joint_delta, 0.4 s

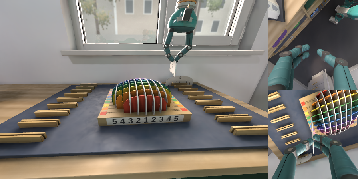R joints 100 88 -64 107 102 -89 -14, 491 -312 187, 4 6 -100, 54 84 7, 0, tips 0 -8 145, 12 8 146, -12 8 146. L joints 126 143 -80 130 -69 104 -138, 244 477 259, 5 2 -100, -90 -44 -6, 20, tips 0 19 145, 12 -18 147, -12 -18 147. Torso joints 399. Base. Head -21 21. Camera 185 -33 205, 87 -33 -36, -35 -94 0

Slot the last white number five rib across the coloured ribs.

R493475506560498512429500t500508496i500493497m500493497 L500500499500500499500501t500500500i500500500m500500500 B500500500 E500500
